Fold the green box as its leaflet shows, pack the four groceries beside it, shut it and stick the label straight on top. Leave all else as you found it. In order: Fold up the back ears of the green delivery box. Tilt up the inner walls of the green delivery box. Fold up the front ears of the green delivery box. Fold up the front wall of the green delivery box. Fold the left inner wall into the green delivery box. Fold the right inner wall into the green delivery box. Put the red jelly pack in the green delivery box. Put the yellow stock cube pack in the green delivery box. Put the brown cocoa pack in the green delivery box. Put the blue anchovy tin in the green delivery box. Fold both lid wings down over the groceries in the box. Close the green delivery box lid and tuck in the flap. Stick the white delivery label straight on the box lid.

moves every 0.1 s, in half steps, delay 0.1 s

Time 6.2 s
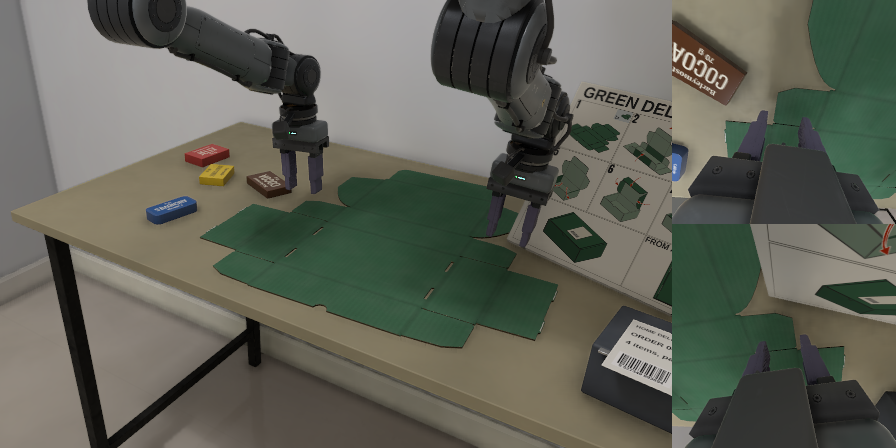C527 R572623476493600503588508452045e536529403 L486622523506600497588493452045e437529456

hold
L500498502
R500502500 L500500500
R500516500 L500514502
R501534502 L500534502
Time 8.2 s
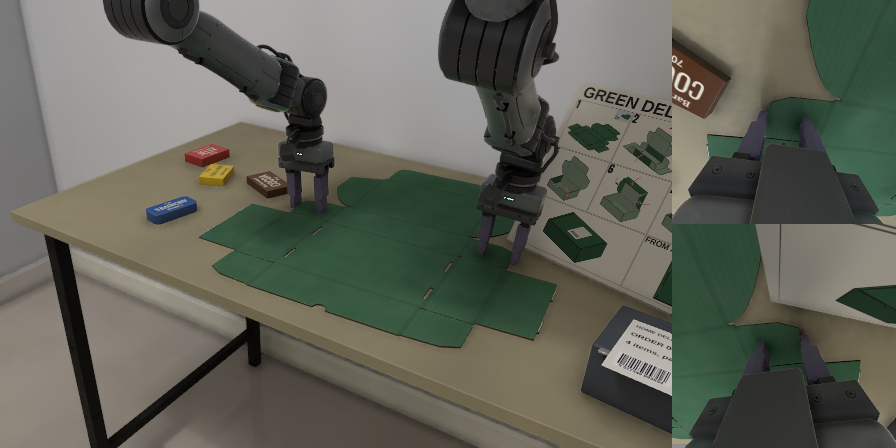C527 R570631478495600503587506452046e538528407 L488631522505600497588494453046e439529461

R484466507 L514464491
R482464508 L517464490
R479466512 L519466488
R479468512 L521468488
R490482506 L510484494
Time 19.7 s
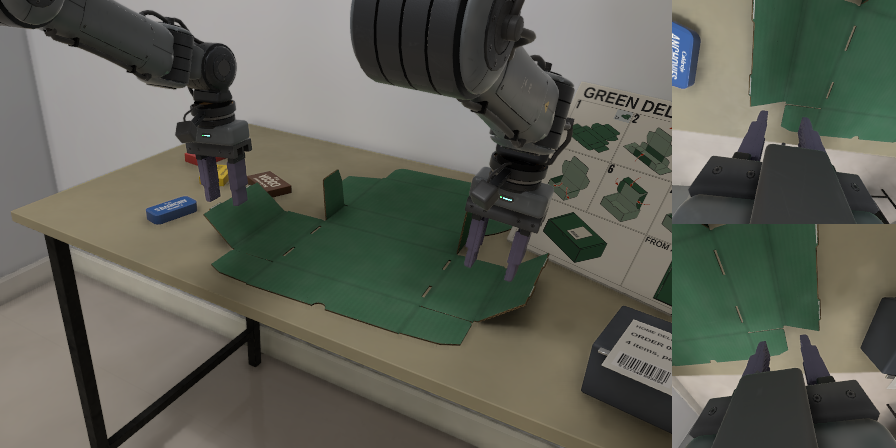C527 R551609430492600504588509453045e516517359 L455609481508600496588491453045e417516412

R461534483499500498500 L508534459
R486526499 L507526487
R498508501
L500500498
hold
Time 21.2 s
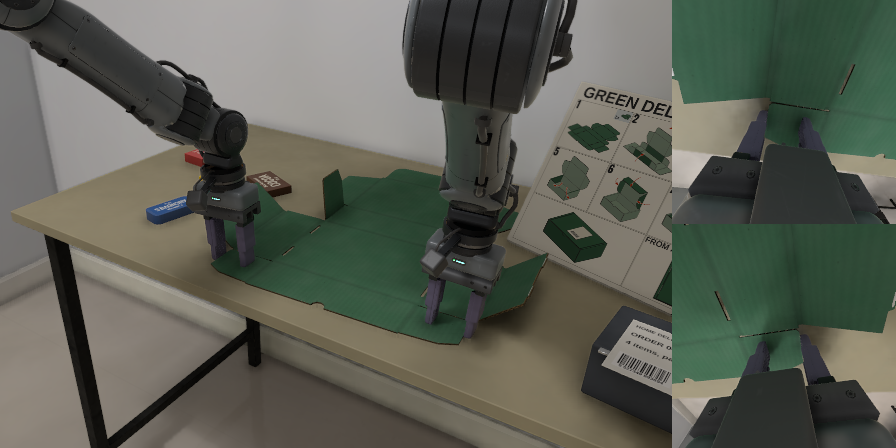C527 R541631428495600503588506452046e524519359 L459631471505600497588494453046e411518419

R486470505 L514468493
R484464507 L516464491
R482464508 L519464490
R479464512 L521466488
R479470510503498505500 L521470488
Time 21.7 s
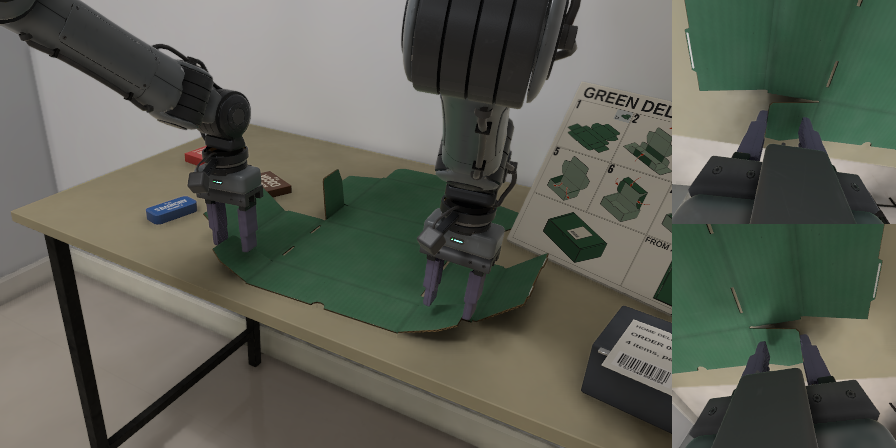C527 R540622429495600502588506452046e523517355 L460623471505600497588494453046e409516416

R496488501 L505488497497500495500
R512508493503498505500 L488506507497500493500
R526514486503500505500 L474514513497498493500
R528512486503500505500 L472512514497500495500
R515508489 L484508509
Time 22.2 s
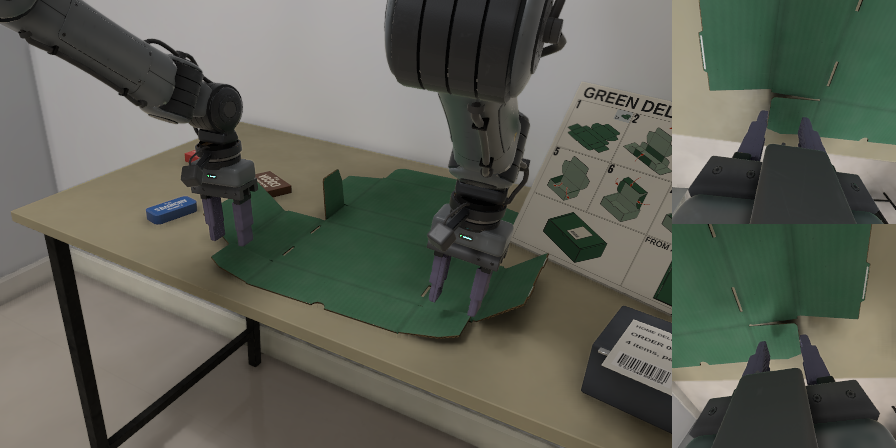C527 R542622427492600505588510453045e520516355 L458622472509600495588490454045e410515413

hold
hold
hold
R500528502501502504500 L502528500499500498500
R500554502504502507500 L506552501497500493500
R499538504 L505538503
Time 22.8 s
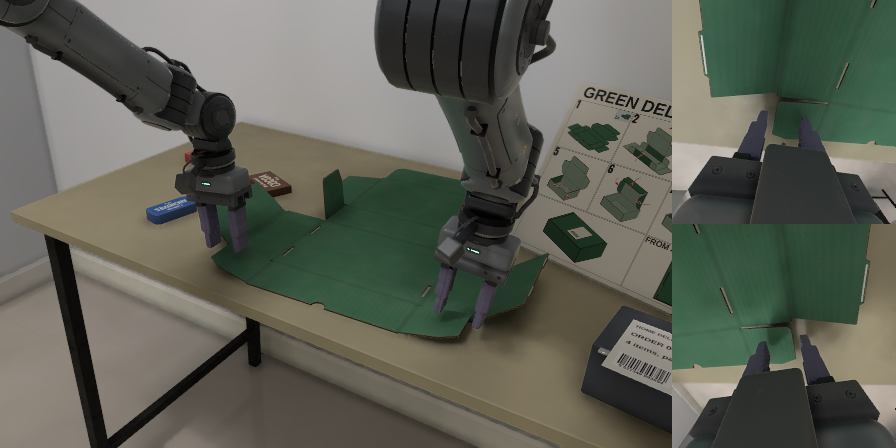C527 R543627427489599506587513453045e519517357 L457627472511599494588488453045e412516414

R498510501 L502512499
R486500505 L508500492
R479500510 L519498490
R486500507 L514500493
R495496503 L507498496
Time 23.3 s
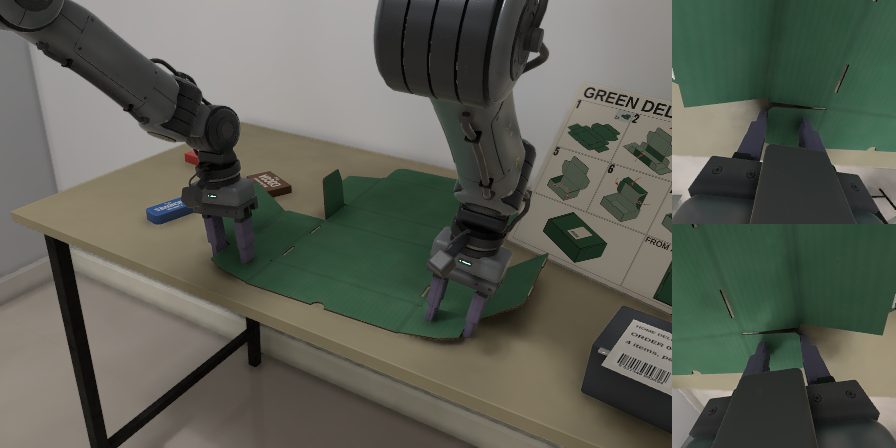C527 R541630428488599507587514453045e519519360 L459630472512599494587487453046e415518416

R493486504 L509486496
R490472506 L512472494
R482460508 L519460490
R474450514 L526452484
R458450521 L542450477
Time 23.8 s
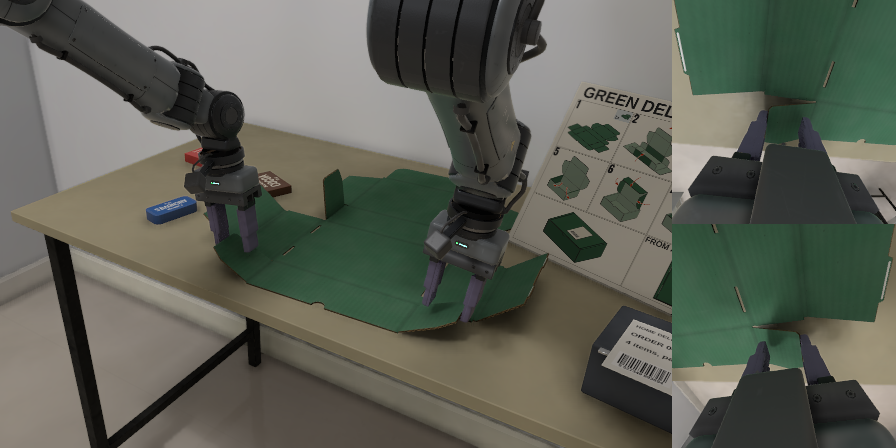C527 R539623429488599506587513453045e518517357 L461623471511599494588487453046e413516414

R446458529 L554458470
R439470533 L562470465497500497500
R437482535501500504500 L564482464
R434496536 L567496466499500496500
R437512535501500502500 L563512467499500496500
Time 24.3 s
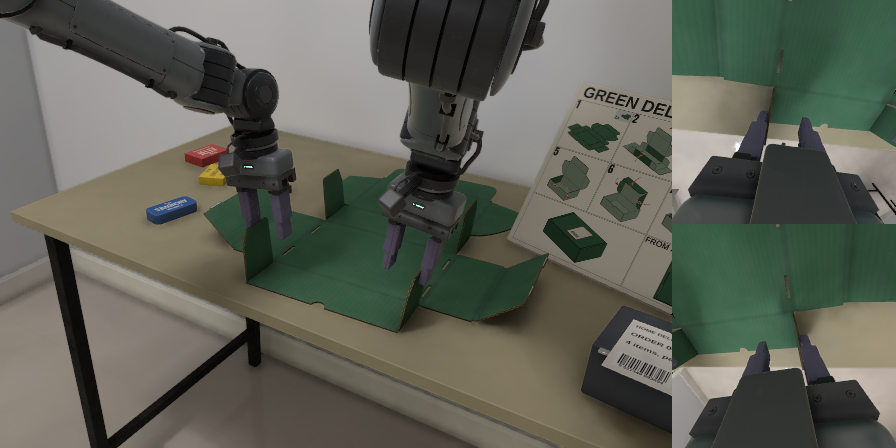C527 R524614437487599507587515453045e518516355 L477614462513599493587485453045e412515412

R446534529503498503500 L554534471
R460550522 L542550477499500498500
R474554514501500502500 L526554486
R486546507 L514546493
R493526503 L505526497
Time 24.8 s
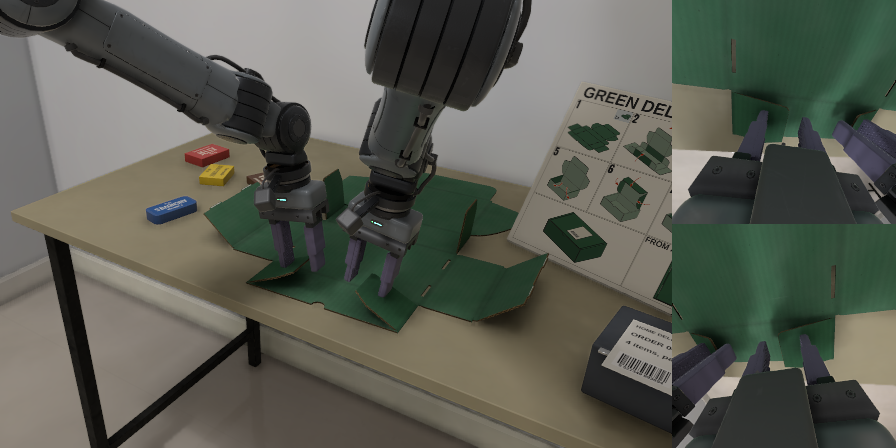C527 R512625444485598509587517454045e517520363 L488625456515599492587483453045e419519416

hold
R500500500
R500496500 L499496498
R500474500 L499474498
R500446500 L500448500
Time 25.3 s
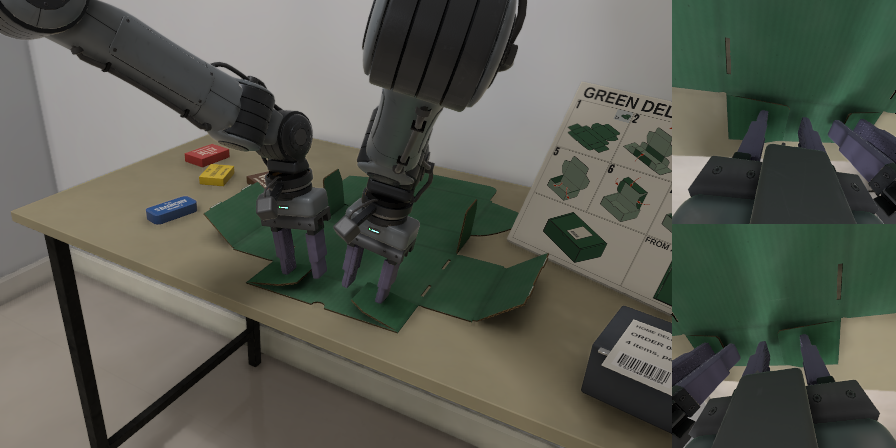C527 R512626444485598508587517454045e517520365 L489626456515599492587483453045e421520417

R500424500 L500428500
R505418505500498500500 L501422496500506500500
R524444530500484498500 L499442485504524501500
R545474562503468495500 L499470477508540500500
R562496586504456493500 L500492475508550500500
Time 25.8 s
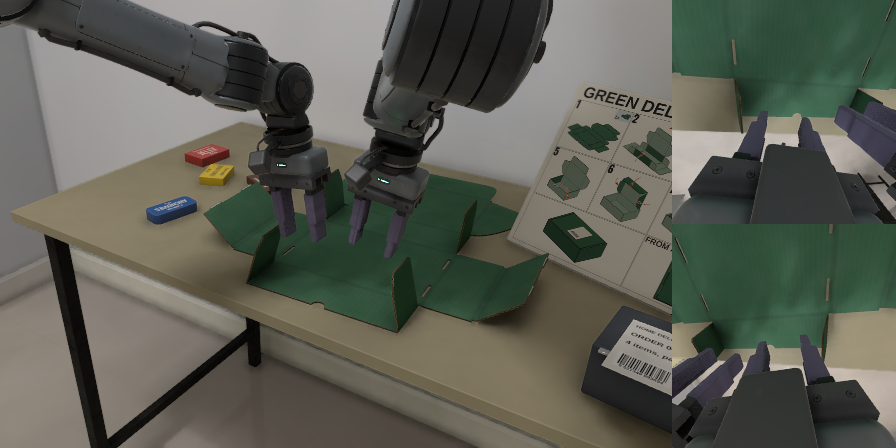C527 R515609448485599508591517461045e520519359 L489609453514599492580484443045e411517416

R569508590504450493540 L501504471508552502520
R560514580505448495540 L503510470510552502500
R543518561505446497540 L509512471510554502500
R529522544505444497540 L517516473507554504500
R524522536505444497540 L528520478507552504500
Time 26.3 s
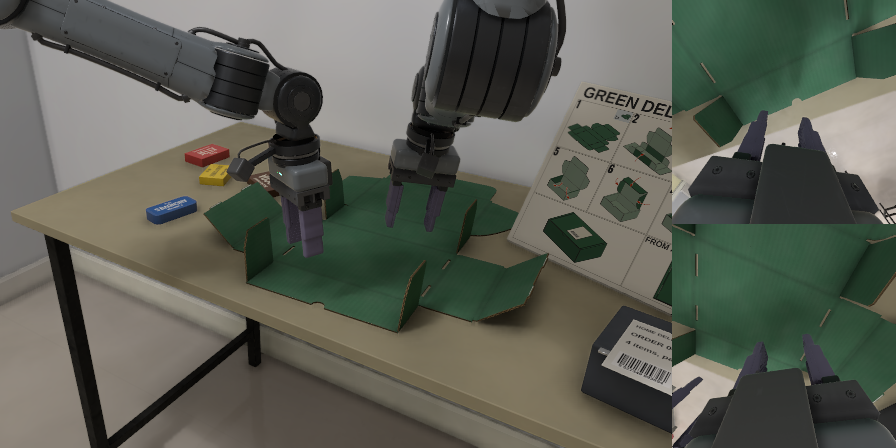C527 R530612469487599506599512510059e530527379 L490611445509600496542492410048e403521433

R521524532505446497528 L538522480508552502500
R518526529505446497500 L541524483506552501500
R516526526505446497500 L543524483505552503500
R516524526505446497500 L545524482507552504500
R516524528505446497500 L545524484507552504500
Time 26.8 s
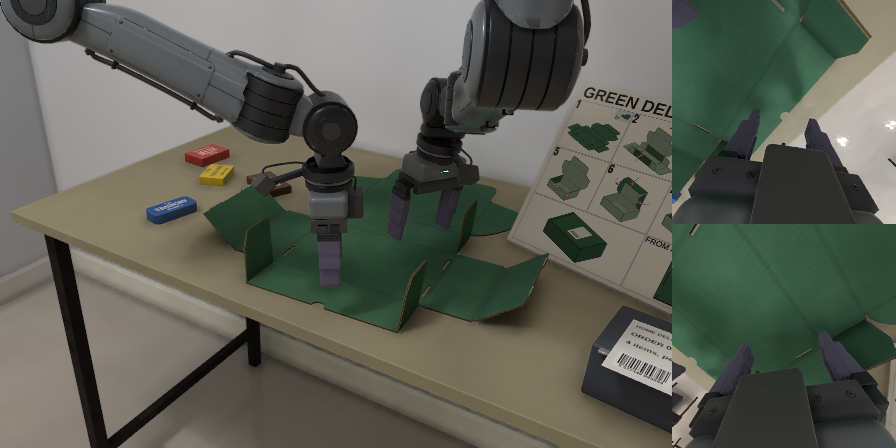C527 R535619478488599503580508560094e541529392 L501617440504600500493500400065e414527447

R516524528505448497500 L543524483507550504500
R513520524504454499500 L536520486506544501500
R510516519502464499500 L529516488506536501500
R506510510502480499500 L514510493504520501500
L505502497
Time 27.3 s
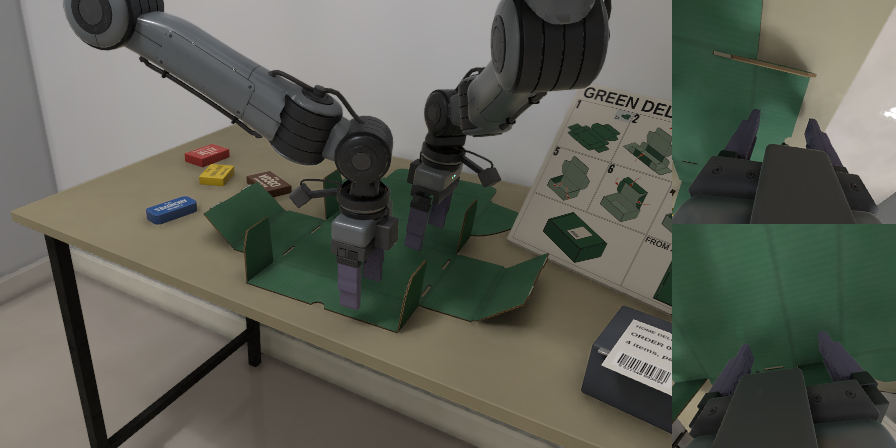C527 R539625484489599502548503588094e550528404 L511623437503600506453506412065e429529454

hold
hold
hold
hold
R497520503 L498520501
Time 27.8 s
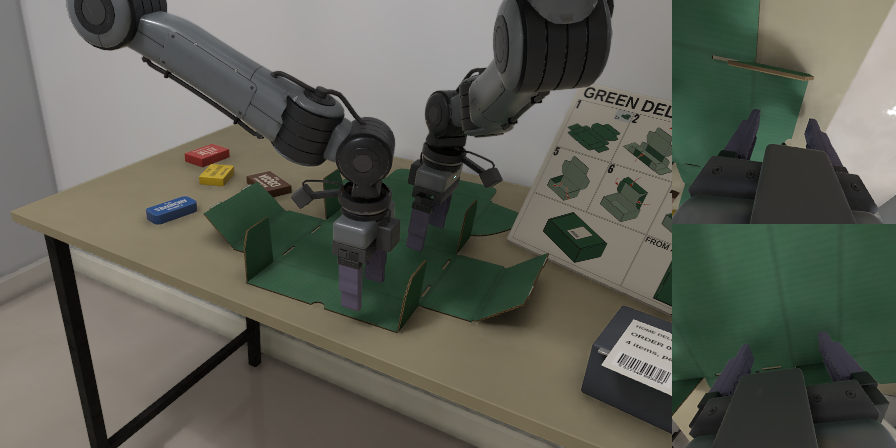C527 R539625484489599502547503588094e551528405 L511623436503600506453506412065e430529455

R495538503 L495538505
R494536499 L497534505
R495528495 L500524502
R496524493498500501500 L506514510
L507504522
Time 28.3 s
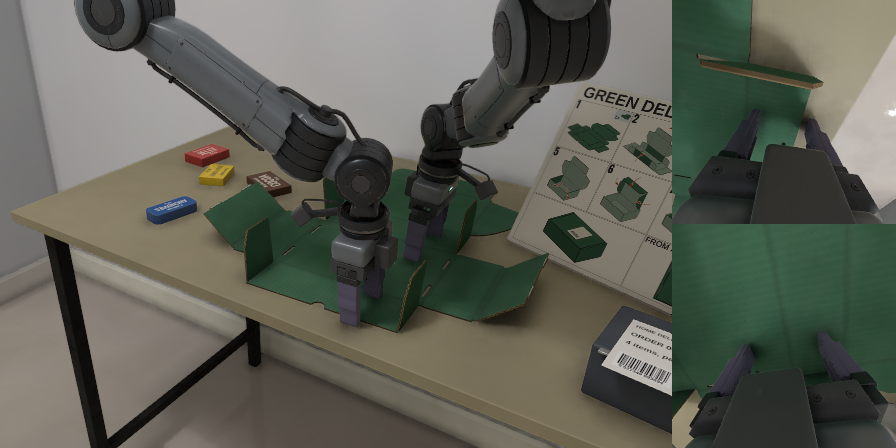C527 R538630485491600504548501588093e551528408 L511631437503600505453506412065e433529453

L512502529500500500500
L511502525
L511500525
L511498525
L510486527
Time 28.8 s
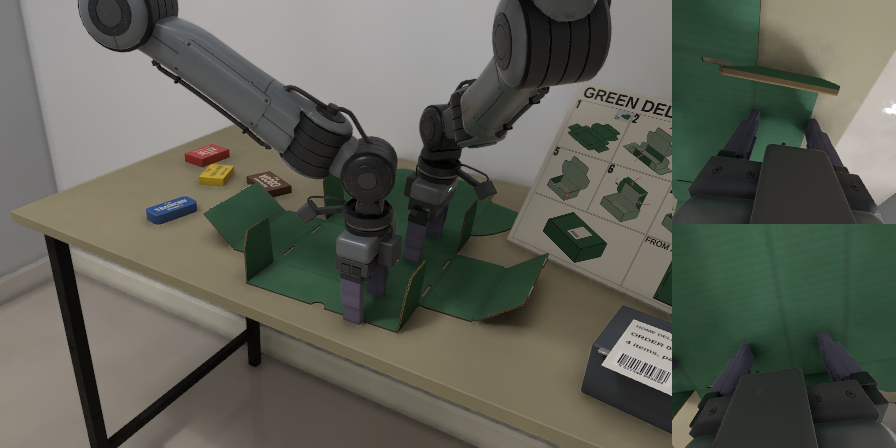C527 R538630485492600504548500588093e551528408 L512631439502600503452503412067e435529453

L512470529
L512464527
L514462528
L517464531
L516468530
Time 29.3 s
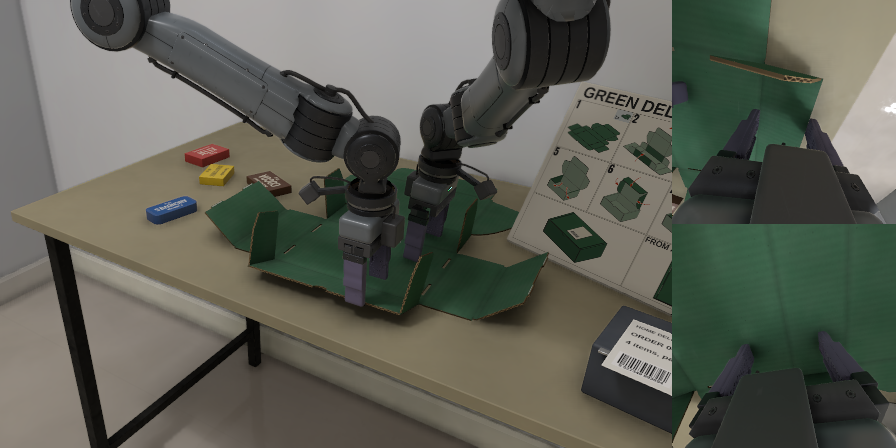C527 R539630485491600505548500588094e551528408 L513623441501600503452503413067e432529454

L507486514
L496504493
L487514478
L482514471
L485508478
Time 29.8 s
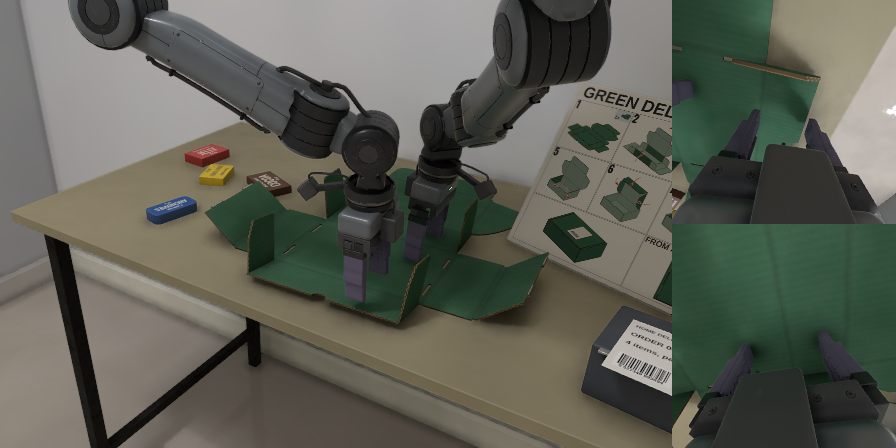C527 R539630485491600504548500588094e551528407 L512623440502600505452505412065e430529455

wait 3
L497500497
hold
L495500497
L495500495
hold
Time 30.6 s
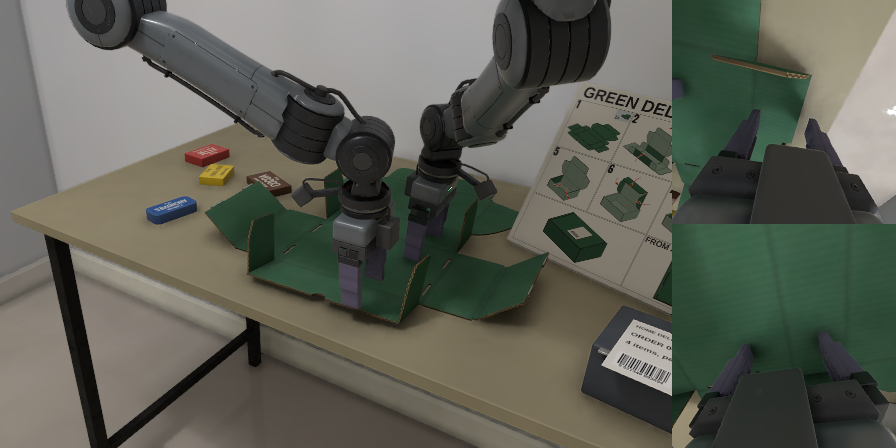C527 R539630485491600505548500588094e551528407 L511623438503600505452506412065e430529455

L497500497
L496500499
hold
L498508501
L497532503505500497500
L499546506509502496500
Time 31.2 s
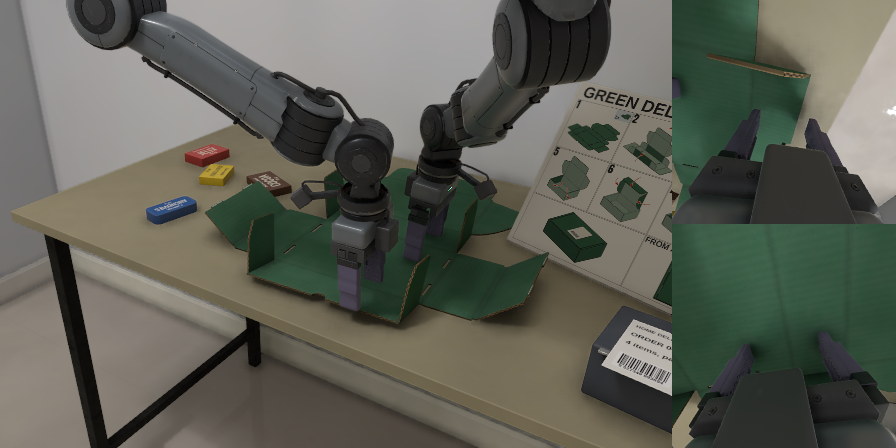C527 R539630485491600504548500588094e551528407 L511625438503600506453506412065e430529455

L499528504
L503506507
L509500523
L517500535
L511498523
